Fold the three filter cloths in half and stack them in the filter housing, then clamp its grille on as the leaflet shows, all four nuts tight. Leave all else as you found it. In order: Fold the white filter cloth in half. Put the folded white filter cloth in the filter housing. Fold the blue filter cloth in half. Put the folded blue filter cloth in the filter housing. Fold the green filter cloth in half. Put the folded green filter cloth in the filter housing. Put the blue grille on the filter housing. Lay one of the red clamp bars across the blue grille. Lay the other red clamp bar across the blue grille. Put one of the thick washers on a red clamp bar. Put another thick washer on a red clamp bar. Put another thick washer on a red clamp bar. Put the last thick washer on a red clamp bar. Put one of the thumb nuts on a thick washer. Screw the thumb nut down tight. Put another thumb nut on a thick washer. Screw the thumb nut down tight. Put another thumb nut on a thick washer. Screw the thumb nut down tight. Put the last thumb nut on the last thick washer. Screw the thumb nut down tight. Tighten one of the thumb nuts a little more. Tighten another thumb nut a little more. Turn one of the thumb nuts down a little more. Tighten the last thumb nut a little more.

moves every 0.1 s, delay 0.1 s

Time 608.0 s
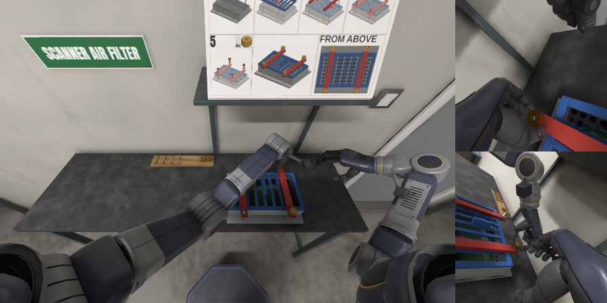C549 R592631338469593521424462552064t515507624i521586626m504587625r488587622l472589609e589627263 L558652361500600500439500421013t517474624i516436625m507455569r490458562l478459556e484611289 E500549

Lt498489498
Lt497489498i502511497
Lt497489497i503511496
Lt496488497i504511496
Lt496487497i505511496
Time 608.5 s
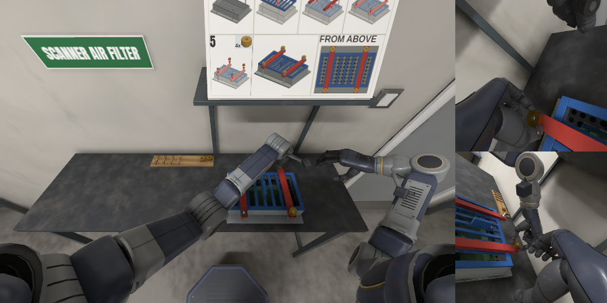C549 R592631338469593521424462552064t515507624i521586626m504587625r488587622l472589609e589627263 L558652361500600500439500421012t514473624i517437625m507455569r490458562l478459556e484611289 E500549

Lt496487498i505512497
Lt496486498
Lt498486498i502513497
hold
Lt497499500i503501500
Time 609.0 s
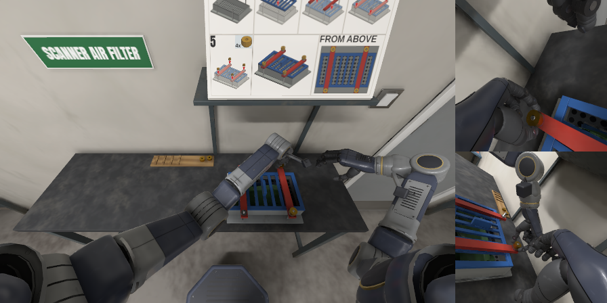C549 R592631338469593521424462552064t515507624i521586626m504587625r488587622l472589609e589627263 L558652361500600500439500421007t505470625i527440626m506455569r490458562l478459556e484611289 E500549

Lt496502500i503497500
Lt497503500
Lt502504500i497495500
Lt509506500i491495500
Lt513505500i487495500
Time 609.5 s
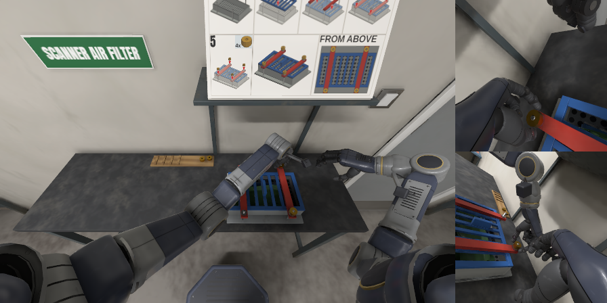C549 R592631338469593521424462552064t515507624i521586626m504587625r488587622l472589609e589627263 L558652361500600500439500421013t504473625i527436626m506455569r490458562l478459556e484611289 E500549

Lt512502499i490498499
Lt507497499i495503499
Lt503491498i500509498
Lt500488498i501513498
Lt498489498i501511498
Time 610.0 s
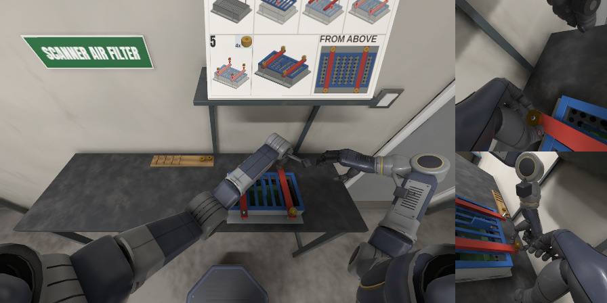C549 R592631338469593521424462552064t515507624i521586626m504587625r488587622l472589609e589627263 L558652361500600500439500421012t517473624i515437625m507455569r490458562l478459556e484611289 E500549

hold
Lt498490498
Li502510497
Lt498489498
Lt497489498i503511497
hold
Li503511497
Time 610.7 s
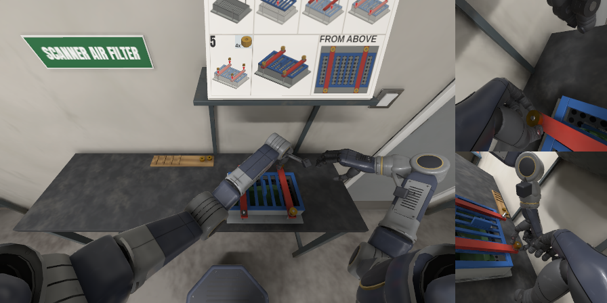C549 R592631338469593521424462552064t515507624i521586626m504587625r488587622l472589609e589627263 L558652361500600500439500421012t515473625i516437625m507455569r490458562l478459556e484611289 E500549

Lt498489497
Lt498500500i501500500
Lt499503500i501497500
Lt499504500i501496500
Li500497500
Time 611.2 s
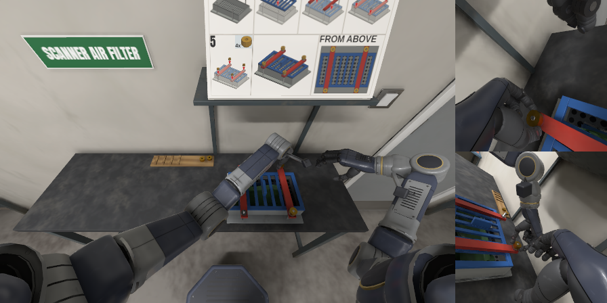C549 R592631338469593521424462552064t515507624i521586626m504587625r488587622l472589609e589627263 L558652361500600500439500421014t512474625i519436626m506455569r490458562l478459556e484611289 E500549

Lt502502500i497498500
Lt504501500i495499500
Lt506500500
Lt504498499i498502499
Lt502493499i500507499
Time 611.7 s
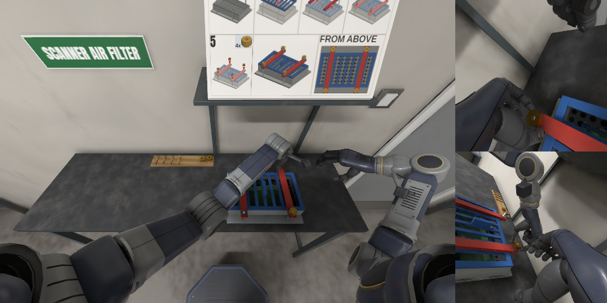C549 R592631338469593521424462552064t515507624i521586626m504587625r488587622l472589609e589627263 L558652361500600500439500421018t516477625i515432626m507455569r490458562l478459556e484611289 E500549

Lt500488498i501512498
Lt500487498i502512498
Lt498489498
Li502511497
Lt498489498
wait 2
Lt498489497
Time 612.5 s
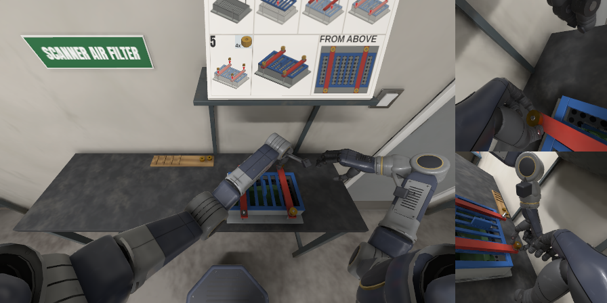C549 R592631338469593521424462552064t515507624i521586626m504587625r488587622l472589609e589627263 L558652361500600500439500421012t515473625i516436626m507455569r490458562l478459556e484611289 E500549

Li502511497
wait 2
Lt500501500i500499500
Lt500504500i500496500
hold
Lt501502500i499497500
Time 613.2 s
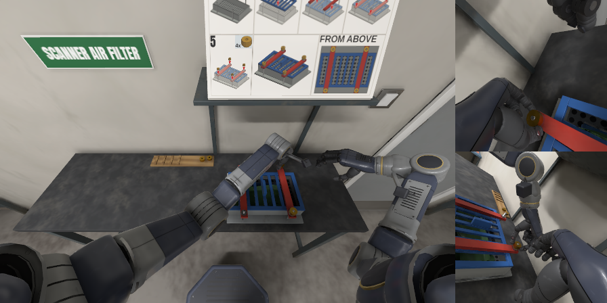C549 R592631338469593521424462552064t515507624i521586626m504587625r488587622l472589609e589627263 L558652361500600500439500421015t514475624i516435626m507455569r490458562l478459556e484611289 E500549

Lt502501500i498499500
Lt503501500
Lt502499500i499501500
Lt501495499i500505499
Lt500490498i501510498
Lt500487498i502513498
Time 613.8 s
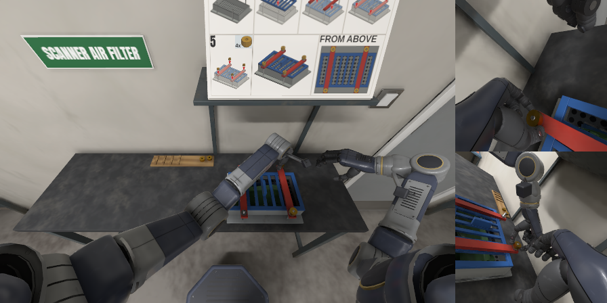C549 R592631338469593521424462552064t515507624i521586626m504587625r488587622l472589609e589627263 L558652361500600500439500421014t517475624i515435625m507455569r490458562l478459556e484611289 E500549

Lt498488498i502512498
Lt498489498
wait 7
Lt501490498i501509497
Lt501497499i500503498
Lt501503499i499497499
Lt501504500i500496500
